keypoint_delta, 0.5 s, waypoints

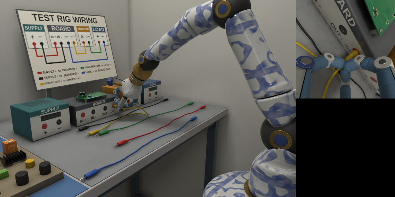R -118 282 968, -48 79 38, 25 -30 92, 1, tips 0 -10 133, 4 2 129, -9 5 133. Base. Camera 323, 0 25 97, 100 0 0

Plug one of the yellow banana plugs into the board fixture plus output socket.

R486503512501498505499501496t500511494i495497496m513493491 B500500500
